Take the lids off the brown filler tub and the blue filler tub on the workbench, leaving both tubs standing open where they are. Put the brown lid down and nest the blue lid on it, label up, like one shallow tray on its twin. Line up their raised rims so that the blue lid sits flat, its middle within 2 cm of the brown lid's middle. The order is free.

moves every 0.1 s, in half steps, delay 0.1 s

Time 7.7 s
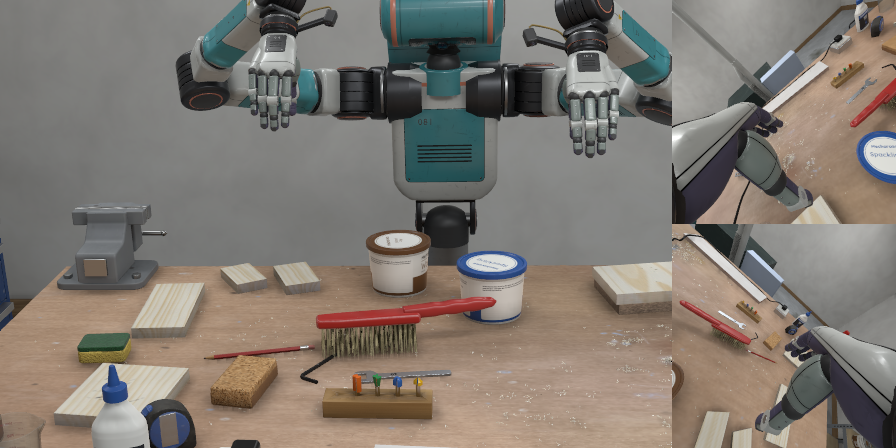C518 R474590679500600500490500401093t515490622i521603619m504605623r487605619l472601598e429586754 L590597646500600500510500599093t515510622i521397619m504395623r487394619l472398598e645594716

hold
R501492501e503506492 L500492503
R500478503e508506482 L500478503e486504491
R500462503e510496479 L500460503e478498488
R500452503e513484479 L500452500e476484489
R500448503e516480479 L501446501e476474492
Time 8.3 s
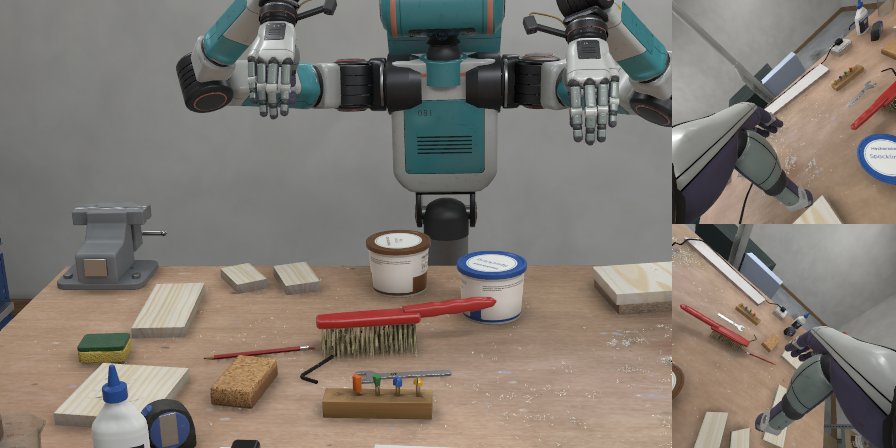C518 R474582679500600500490500401093t515490622i521603619m504605623r487605619l472601598e431585750 L590589646500600500510500599093t515510622i521397619m504395623r487394619l472398598e641592714

R500448500e516478479 L500450500e476476492
R500456497e516480482 L500458500e480476494
R500470497e513488485 L500470500e483486497
R500486500e512502486 L500486500e483500494
Re507508490 Le486508494
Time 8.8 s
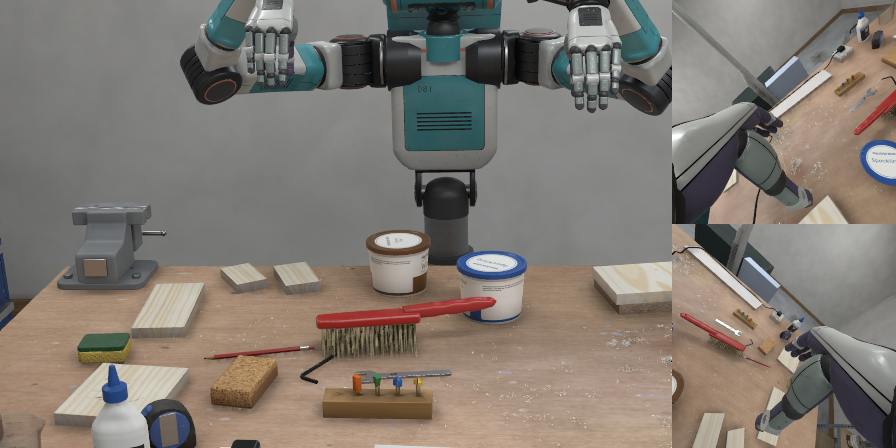C518 R474572679500600500490500401093t515490622i521603619m504605623r487605619l472601598e435581745 L590580646500600500510500599093t515510622i521397619m504395623r487394619l472398598e636588712

hold
hold
hold
hold
Lt500503500i500496499m500499500
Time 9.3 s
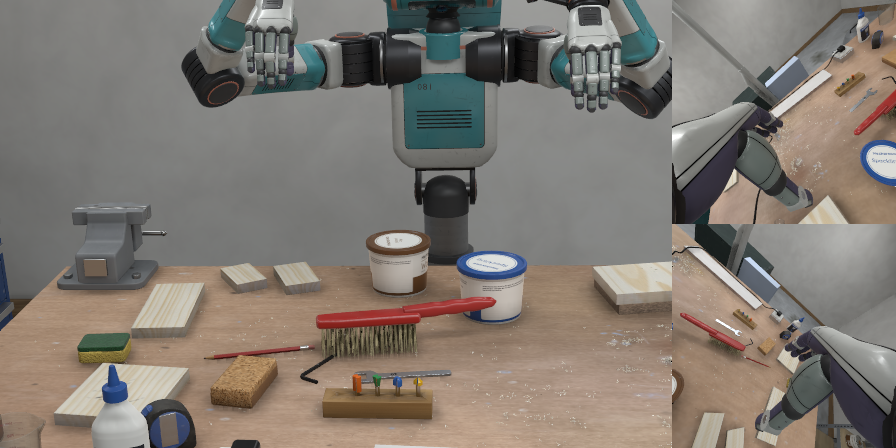C518 R474572679500600500490500401093t515490622i521603619m504605623r487605619l472601598e435582745 L590580646500600500510500599093t515510622i521397619m504395623r487394619l472398598e635589712

Lt500511497i500489494m500492496r500496498l500499499
Lt500519492i500482489m500487492r500491495l499494496
Lt500521486i500481485m500481486r500479486l498486488
Lt501516486i500485487m500482486r500478483l497481482
Lt499508491i500492491m500489491
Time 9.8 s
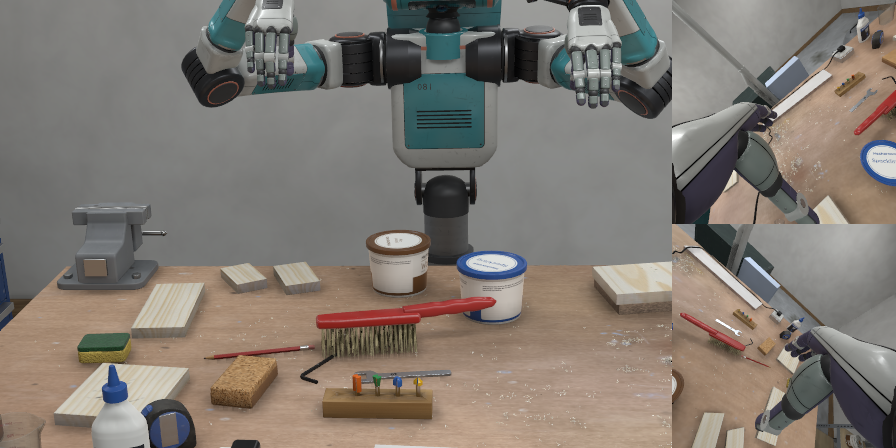C518 R474572679500600500490500401093t515490622i521603619m504605623r487605619l472601598e435582745 L590580646500600500510500599093t515534609i521374604m504375609r487375607l470384587e635589712

Lt500503495i500496494m500493493
Lr500497497l499496495
Lt500501499
Rt500497500i500504499m500501500
Rt500489497i500512494m500508496r500504498l500501499
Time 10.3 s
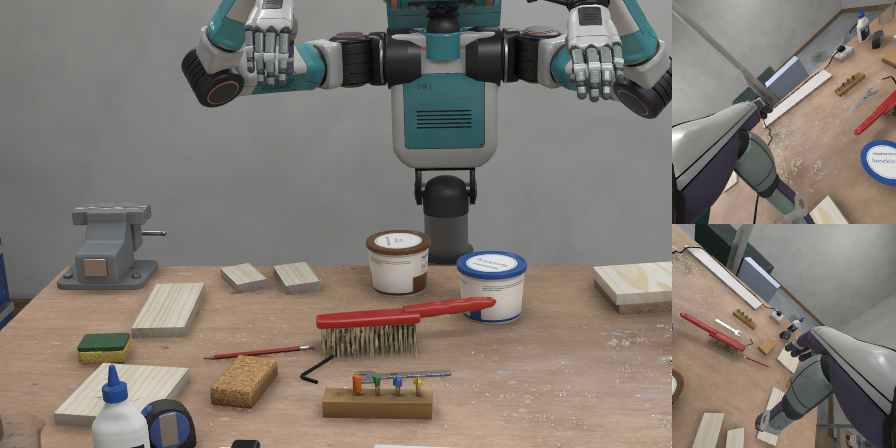C518 R474572679500600500490500401093t515489622i521604619m504605623r487605619l472601598e435582745 L590580646500600500510500599093t515537605i521370599m504368603r487367599l468376577e635589712

Rt499481492i500518489m500515491r500508495l499507495
Rt499479486i500520485m500521485r500523485l498513490
Rt499484487i500515485m500518484r500520485l497518483
Ri500509490m500512489l498513486
Rt501497495i500504495r500506493
